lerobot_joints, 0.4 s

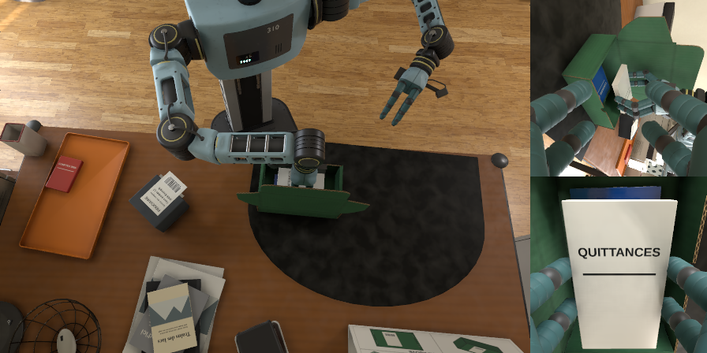R joints 90 15 -80 80 -92 100 91, 498 -21 106, 0 0 -100, -90 44 0, 64, tips 19 -40 131, 19 41 131, -19 41 131, -19 -40 131. L joints 107 107 -104 127 -43 43 -55, 436 260 190, 53 -76 -38, 22 -31 93, 39, tips 19 28 131, 19 -28 131, -19 -28 131, -19 28 131. Torso joints 586. Base. Camera 752 -206 980, -33 10 -94, 35 94 -2
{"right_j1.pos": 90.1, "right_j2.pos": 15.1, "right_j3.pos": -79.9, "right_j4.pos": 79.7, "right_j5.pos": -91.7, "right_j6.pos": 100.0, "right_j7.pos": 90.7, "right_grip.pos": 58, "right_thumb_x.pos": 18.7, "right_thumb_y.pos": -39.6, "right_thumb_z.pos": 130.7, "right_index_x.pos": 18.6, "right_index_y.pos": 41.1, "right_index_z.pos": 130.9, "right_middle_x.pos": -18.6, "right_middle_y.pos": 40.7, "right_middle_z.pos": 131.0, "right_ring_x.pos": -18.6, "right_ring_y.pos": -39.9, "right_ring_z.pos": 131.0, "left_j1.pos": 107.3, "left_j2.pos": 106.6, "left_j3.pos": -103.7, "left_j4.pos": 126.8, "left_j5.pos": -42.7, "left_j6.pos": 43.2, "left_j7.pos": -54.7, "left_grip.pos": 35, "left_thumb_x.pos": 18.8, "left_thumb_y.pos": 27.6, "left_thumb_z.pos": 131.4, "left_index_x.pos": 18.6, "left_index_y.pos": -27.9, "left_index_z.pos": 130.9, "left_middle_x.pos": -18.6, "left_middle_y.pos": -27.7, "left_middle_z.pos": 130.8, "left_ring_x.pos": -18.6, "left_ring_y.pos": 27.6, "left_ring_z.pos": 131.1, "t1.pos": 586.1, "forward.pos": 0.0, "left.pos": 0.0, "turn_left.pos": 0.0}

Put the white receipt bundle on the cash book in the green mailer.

{"right_j1.pos": 85.5, "right_j2.pos": 15.8, "right_j3.pos": -83.1, "right_j4.pos": 80.8, "right_j5.pos": -95.3, "right_j6.pos": 94.8, "right_j7.pos": 90.6, "right_grip.pos": 45, "right_thumb_x.pos": 18.7, "right_thumb_y.pos": -27.1, "right_thumb_z.pos": 129.7, "right_index_x.pos": 18.6, "right_index_y.pos": 21.1, "right_index_z.pos": 128.8, "right_middle_x.pos": -18.6, "right_middle_y.pos": 19.9, "right_middle_z.pos": 128.3, "right_ring_x.pos": -18.6, "right_ring_y.pos": -19.7, "right_ring_z.pos": 128.8, "left_j1.pos": 107.3, "left_j2.pos": 106.6, "left_j3.pos": -103.7, "left_j4.pos": 126.7, "left_j5.pos": -42.6, "left_j6.pos": 43.3, "left_j7.pos": -54.8, "left_grip.pos": 35, "left_thumb_x.pos": 18.8, "left_thumb_y.pos": 27.9, "left_thumb_z.pos": 130.9, "left_index_x.pos": 18.6, "left_index_y.pos": -27.9, "left_index_z.pos": 131.0, "left_middle_x.pos": -18.6, "left_middle_y.pos": -27.9, "left_middle_z.pos": 130.6, "left_ring_x.pos": -18.6, "left_ring_y.pos": 27.9, "left_ring_z.pos": 131.2, "t1.pos": 586.1, "forward.pos": 0.1, "left.pos": -0.1, "turn_left.pos": 0.0}
